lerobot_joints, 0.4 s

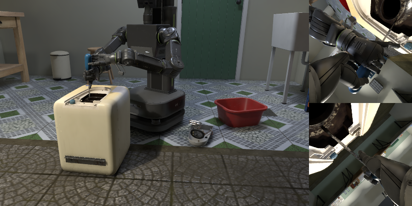R joints 61 -1 -70 61 -19 -40 -20, 720 86 505, 95 -32 -6, 31 94 -17, 0, tips 54 81 66, 19 38 46, 4 32 63, -9 30 62, -24 44 68. L joints 49 35 -37 85 102 -37 -145, 679 115 575, 95 -32 1, 31 93 20, 26, tips 14 -20 104, 21 -61 106, 3 -56 104, -11 -52 102, -23 -52 92. Torso joints 227. Base. Camera 1472 1119 779, -76 -57 -31, -60 80 0
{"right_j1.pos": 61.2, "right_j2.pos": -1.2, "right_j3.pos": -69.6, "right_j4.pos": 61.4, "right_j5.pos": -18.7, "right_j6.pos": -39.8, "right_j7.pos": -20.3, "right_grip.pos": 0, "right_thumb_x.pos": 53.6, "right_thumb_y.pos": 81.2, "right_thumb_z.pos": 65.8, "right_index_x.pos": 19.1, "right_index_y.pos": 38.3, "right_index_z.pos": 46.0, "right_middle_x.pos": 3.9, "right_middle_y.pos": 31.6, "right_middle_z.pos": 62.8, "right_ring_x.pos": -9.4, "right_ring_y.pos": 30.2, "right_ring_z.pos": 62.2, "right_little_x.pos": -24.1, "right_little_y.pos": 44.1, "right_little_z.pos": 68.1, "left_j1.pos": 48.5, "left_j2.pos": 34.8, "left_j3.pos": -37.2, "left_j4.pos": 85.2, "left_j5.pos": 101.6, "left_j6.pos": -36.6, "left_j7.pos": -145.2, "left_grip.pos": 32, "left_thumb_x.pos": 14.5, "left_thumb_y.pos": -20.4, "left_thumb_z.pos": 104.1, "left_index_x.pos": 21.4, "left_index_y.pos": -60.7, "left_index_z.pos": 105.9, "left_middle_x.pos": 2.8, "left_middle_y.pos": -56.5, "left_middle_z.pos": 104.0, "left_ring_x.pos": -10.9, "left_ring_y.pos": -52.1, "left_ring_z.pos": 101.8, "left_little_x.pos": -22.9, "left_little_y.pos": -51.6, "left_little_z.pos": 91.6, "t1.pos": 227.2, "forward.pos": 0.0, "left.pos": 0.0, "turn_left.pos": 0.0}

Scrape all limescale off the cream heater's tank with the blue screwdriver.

{"right_j1.pos": 62.1, "right_j2.pos": -3.0, "right_j3.pos": -74.0, "right_j4.pos": 63.0, "right_j5.pos": -19.7, "right_j6.pos": -43.9, "right_j7.pos": -16.3, "right_grip.pos": 0, "right_thumb_x.pos": 53.8, "right_thumb_y.pos": 80.8, "right_thumb_z.pos": 66.8, "right_index_x.pos": 19.3, "right_index_y.pos": 41.5, "right_index_z.pos": 46.4, "right_middle_x.pos": 4.1, "right_middle_y.pos": 31.9, "right_middle_z.pos": 57.8, "right_ring_x.pos": -9.3, "right_ring_y.pos": 30.1, "right_ring_z.pos": 58.3, "right_little_x.pos": -24.3, "right_little_y.pos": 43.4, "right_little_z.pos": 67.2, "left_j1.pos": 45.7, "left_j2.pos": 38.9, "left_j3.pos": -35.2, "left_j4.pos": 88.7, "left_j5.pos": 103.2, "left_j6.pos": -37.4, "left_j7.pos": -146.6, "left_grip.pos": 13, "left_thumb_x.pos": 10.5, "left_thumb_y.pos": -62.4, "left_thumb_z.pos": 81.1, "left_index_x.pos": 16.6, "left_index_y.pos": -32.6, "left_index_z.pos": 94.9, "left_middle_x.pos": 4.1, "left_middle_y.pos": -46.5, "left_middle_z.pos": 101.1, "left_ring_x.pos": -9.9, "left_ring_y.pos": -48.1, "left_ring_z.pos": 100.8, "left_little_x.pos": -22.9, "left_little_y.pos": -52.6, "left_little_z.pos": 91.6, "t1.pos": 228.1, "forward.pos": -0.2, "left.pos": 0.1, "turn_left.pos": 0.0}
